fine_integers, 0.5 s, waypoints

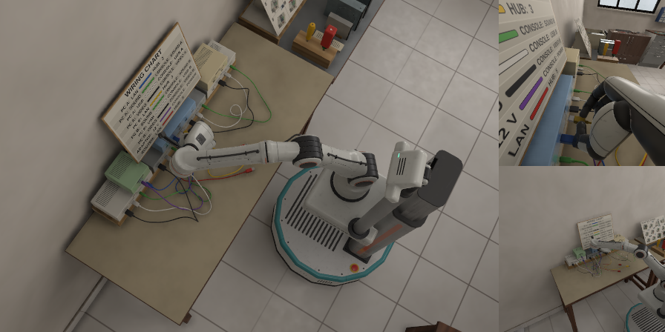R 702 244 121, 46 -10 -88, -22 -98 0, 0, tips 23 50 155, 26 80 157, 10 64 88, -14 61 79, -31 60 72. Base. Camera 186 834 1973, 13 -31 -94, -85 -52 6
70228,24378,12058,29803,-3255,7421,42,2309,5006,15466,2572,7970,15749,953,6385,8828,-1446,6114,7914,-3126,5966,7154,0,0,0

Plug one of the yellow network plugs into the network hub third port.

70791,24004,11892,30034,-2254,7464,0,2533,5948,15073,2772,7018,15249,953,6385,8927,-1493,6064,7961,-3108,5957,7130,-8,-2,1
